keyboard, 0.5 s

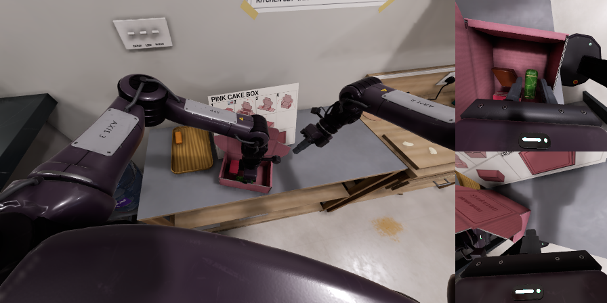R 282 511 367, -49 87 -12, 84 50 20, 0. L 92 604 293, 5 100 -1, -15 -1 -99, 37. Base. Head 13 54. Camera 653, 0 82 58, 100 0 0

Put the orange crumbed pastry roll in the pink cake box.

L> a75 r61 w18 q19 l1 z7
